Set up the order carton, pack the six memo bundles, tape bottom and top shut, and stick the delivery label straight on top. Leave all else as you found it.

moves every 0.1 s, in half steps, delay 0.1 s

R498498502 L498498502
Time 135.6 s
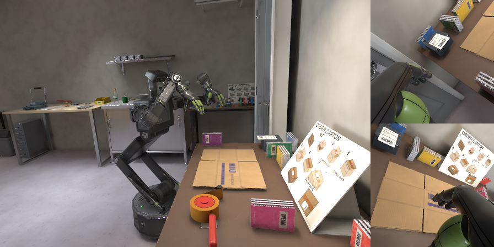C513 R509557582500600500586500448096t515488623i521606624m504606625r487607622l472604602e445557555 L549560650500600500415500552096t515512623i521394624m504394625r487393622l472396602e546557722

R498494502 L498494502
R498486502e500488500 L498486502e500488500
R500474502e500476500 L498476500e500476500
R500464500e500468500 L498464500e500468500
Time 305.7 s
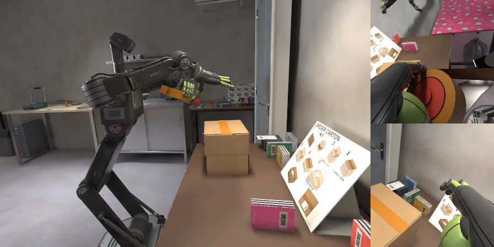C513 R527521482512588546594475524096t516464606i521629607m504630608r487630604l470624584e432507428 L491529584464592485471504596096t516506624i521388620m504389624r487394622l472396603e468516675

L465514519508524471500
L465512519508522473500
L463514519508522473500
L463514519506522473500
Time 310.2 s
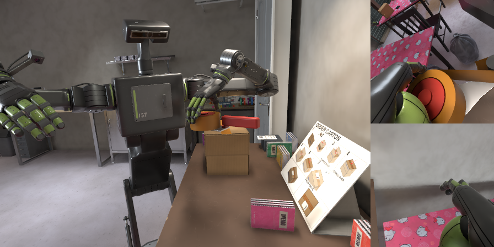C513 R437521353546588508561475424096t516464606i521629607m504630608r487630604l470624584e349507418 L517537442500600501593500537096t513507624i522389620m505390624r488394622l472396603e591516500

Lt498462500r502513503 B504499492
hold
hold
hold
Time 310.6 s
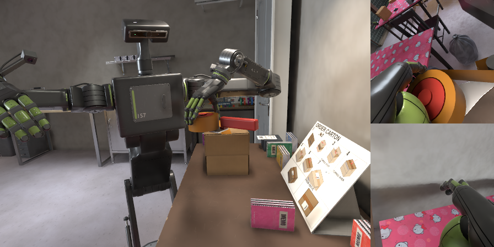C513 R433521352547588507559475423096t516464606i521629607m504630608r487630604l470624584e346507420 L516537440500600500594500535096t513507624i522389620m505390624r488394622l472396603e591516493

Lt499463500i498524506
hold
hold
hold
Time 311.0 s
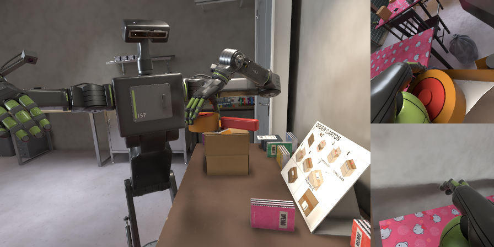C513 R434521352547588507559475423096t516464606i521629607m504630608r487630604l470624584e347507419 L516537439500600500594500535096t514507624i521388620m505390625r488394622l472396603e591516493

hold
L498526498500514500500
L497556494500530500500t499462500m500522502
L495566491500536500500
L495562489500536500500
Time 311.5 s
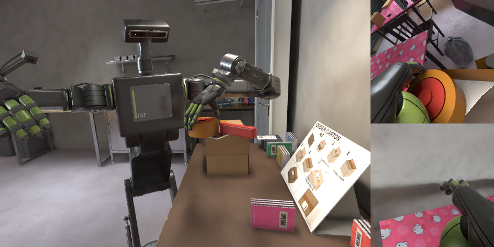C513 R434521352547588507559475423096t516464606i521629607m504630608r487630604l470624584e347507419 L516543439500600501597500524096t515507624i521388620m505390625r488394622l472396603e590520491

L495562491500536500500
L495562493500534500500
L495562493500534500500
L495562493500534500500e484528468
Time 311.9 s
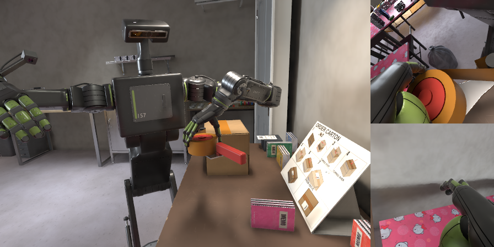C513 R434521352546588507559475423096t516464606i521629607m504630608r487630604l470624584e347507419 L515557436499600502600501501096t515507624i521388620m504390625r488394622l472396603e588528485

L495562491500534500500e484526468
L495562491500536500500
L495562491500534502500
L495564491500530502500
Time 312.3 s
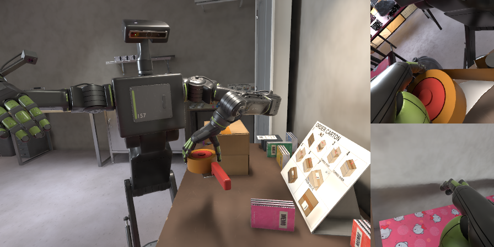C513 R434521352546588507559475423096t516464606i521629607m504630608r487630604l470624584e347508419 L514571434500600503597501474096t515507624i521388620m504390625r488394622l472396603e585535478

L497570495500526500500
L498576498498520500500
L498584500498512500500
L500588500498506500500e484532498
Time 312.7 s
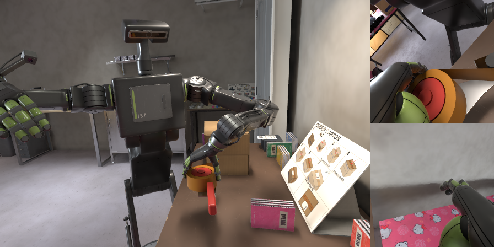C513 R433521352547588507559475423096t516464606i521629607m504630608r487630604l470624584e347508419 L513590432499600503588502452096t515507624i521389620m504390625r488394622l472396603e580543473

L500588500e486528500
L502580502
L501558504
L500534502
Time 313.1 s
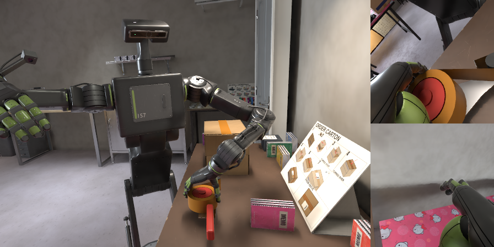C513 R434521352547588507559475423096t516464606i521629607m504630608r487630604l470624584e347507419 L512610432500600503587502450096t515507624i521388620m504390625r488394622l472396603e576550473

L500522502
L502518502500500500500
L502508502
hold
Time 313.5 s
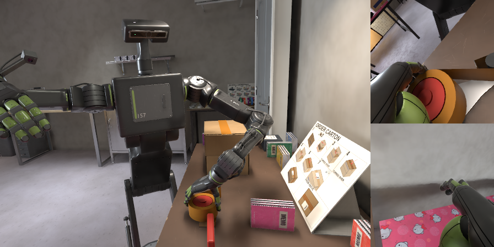C513 R433521352547588507559475423096t516464606i521629607m504630608r487630604l470624584e347507419 L512617432500600503587502450096t515507624i521388620m504390625r488394622l472396603e575553474

R502498502
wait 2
Lt497462500i500524506r501512502
L502500502
L504500501
hold
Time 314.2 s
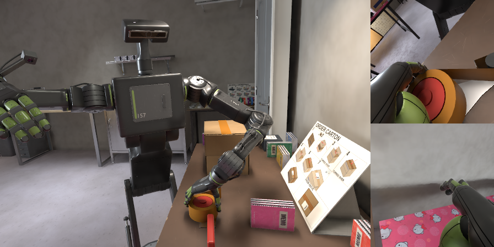C513 R433521352547588507559475423096t516464606i521629607m504630608r487630604l470624584e347507419 L512617432499600503587502450096t515507624i521388620m504390625r487394622l472396603e575553474

L502500500
hold
hold
L502504502
L502506502
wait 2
Lt498481502i500512504m500511502r501506502
Lt501500500i500500501m500500501r500500501
Lt500502500i500498499m500498499r500498499l500498499
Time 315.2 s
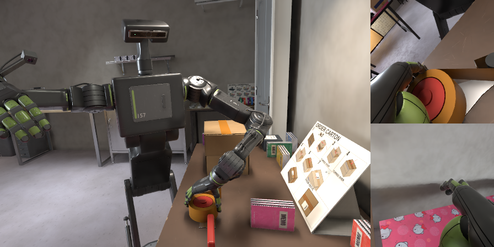C513 R433521352547588507559475423096t516464606i521629607m504630608r487630604l470624584e347507419 L513617432499600503587502450096t516507624i521387620m505390625r488394622l472396603e575554474

Lt500504500i500498498m500496498r500497498l500496497
Lt499509498i500492493m500493494r500491494l500491493
Lt499521489i499486488m500483485r500479485l498482485
Lt503527479i499485487m500489489r500485489
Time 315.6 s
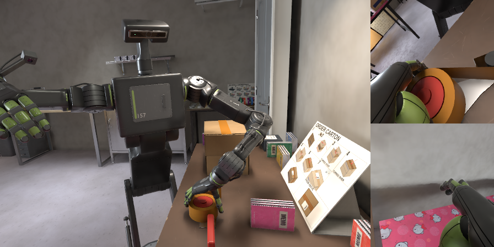C513 R434521352547588507559475423096t516464606i521629607m504630608r487630604l470624584e347507419 L513618431500600503587502450096t515516622i522380615m505384621r487387618l472393600e575554474

Lt499519485i500492494m499492493r500492493l498488489
L500498502t497505495i500498499r500498498
Lt498497503i500503504
Lt500496503i500505504r500498499
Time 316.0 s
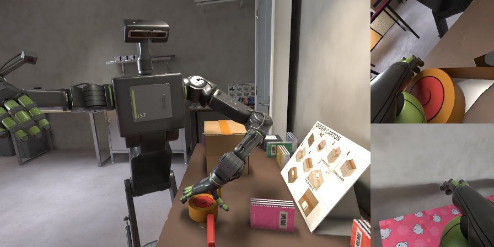C513 R433521352547588507559475423096t516464606i521629607m504630608r487630604l470624584e347507419 L513618432500600503587502450096t515537606i521369606m504373611r487375609l470378588e575554474

hold
hold
hold
L500464502
L500430502
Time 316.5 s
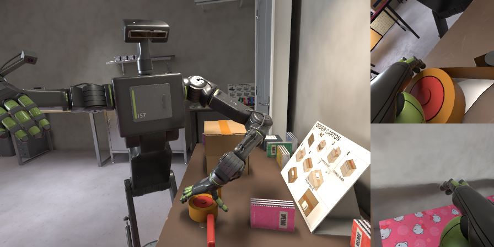C513 R433521352547588507559475423096t516464606i521629607m504630608r487630604l470624584e347507419 L513618431500600503587502450096t515533609i521374610m504373611r487373608l470378587e575554474

L501416504500496500500
L503416506500490500500
L505412509500482500500e524460513
L505408511500474500500e528456520
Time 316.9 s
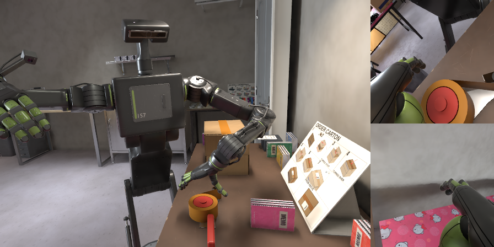C513 R433521352547588507559475423096t516464606i521629607m504630608r487630604l470624584e347507419 L513602432500600502588502453096t515533610i521374610m504373611r487373608l470378587e578548475

L504406513500468500500e530454528
L506406515500464500500e528460534
L506402515498462500500e525458536
L506404515500462500500e522458533
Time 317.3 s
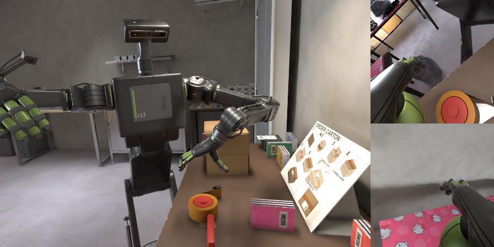C513 R434521352547588507559475423096t516464606i521629607m504630608r487630604l470624584e347507419 L514581434499600502597501475096t515533610i521374610m504373611r487373608l470378587e585538481

L506404515500462500500e518452529
L506404515500462500500
L506404515500462500500
L506402515500462500500
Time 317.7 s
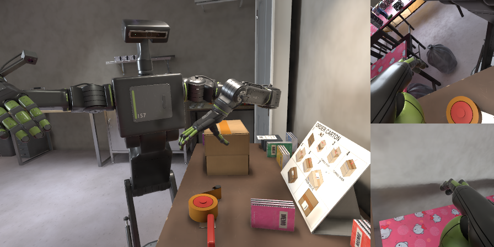C513 R434521352547588507559475423096t516464606i521629607m504630608r487630604l470624584e347508419 L515560437500600501600500504096t515533610i521374610m504373611r487373608l470378587e589528488

L506404515500462500500
L504410513498464500500
L503444510500478500500
hold
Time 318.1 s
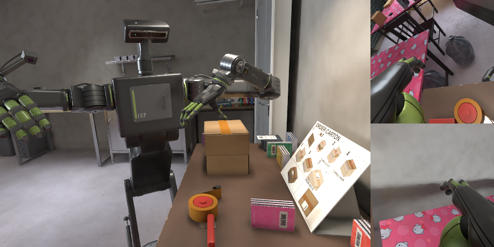C513 R434521352547588507559475423096t516464606i521629607m504630608r487630604l470624584e347507419 L516539439500600499595500532096t515533610i521374610m504373611r487373608l470378587e591518493

hold
hold
hold
hold
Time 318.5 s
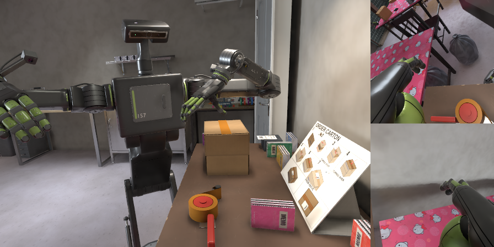C513 R434521352547588507559475423096t516464606i521629607m504630608r487630604l470624584e347507419 L516537440500600500594500535096t515533610i521374610m504373611r487373608l470378587e591517493

B499500502
B495501508
B490503518
B485505527
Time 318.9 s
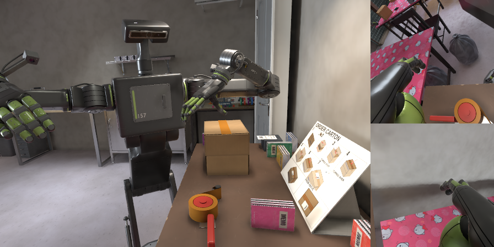C513 R436521352546588508560475424096t516464606i521629607m504630608r487630604l470624584e347508419 L517537441500600501593500536096t515533610i521374610m504373611r487373608l470378587e591517495

B480506536
B476507544
B471508552
B467509558
